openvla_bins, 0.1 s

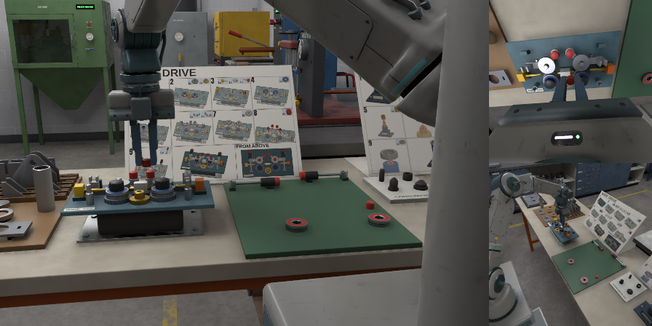R -178 -9 886, 1 97 26, 99 -5 13, 15. Base. Camera 358, -1 -96 -27

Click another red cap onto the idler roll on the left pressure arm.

116 129 131 128 128 128 18 128 128 128
